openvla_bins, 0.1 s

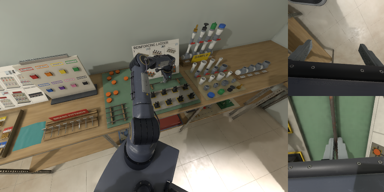R 187 -134 975, 0 58 81, -29 -78 56, 7. L -463 494 239, 0 58 81, -41 74 -53, 110. Base. Head -66 54. Camera 745, 0 -58 -81

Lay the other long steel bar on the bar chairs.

129 123 118 128 128 128 0 128 128 128 128 128 128 255 128 128 128 128 128
